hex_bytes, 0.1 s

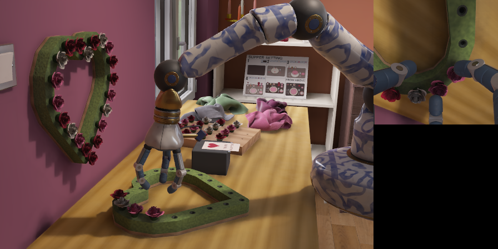R -56 420 1004, -9 100 -3, -14 -4 -99, 50, tips 0 -34 147, 28 16 147, -28 16 147. Base. Camera 529, 0 27 96, 100 -1 0

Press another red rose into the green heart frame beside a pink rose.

8156CA7F680E7F68B49C3800800800800800800800800800800800800
